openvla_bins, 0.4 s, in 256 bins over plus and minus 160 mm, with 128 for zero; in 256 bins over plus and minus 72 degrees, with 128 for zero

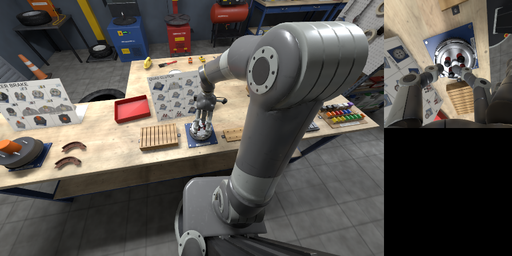R 73 -65 772, 0 58 82, -20 80 -56, 18, tips 0 -22 176, 30 124 157, 0 19 178, -30 125 157. Camera 745, 0 -58 -82

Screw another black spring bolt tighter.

128 129 131 128 127 127 30 128 128 128 128 128 128 128 128 128 128 128 128
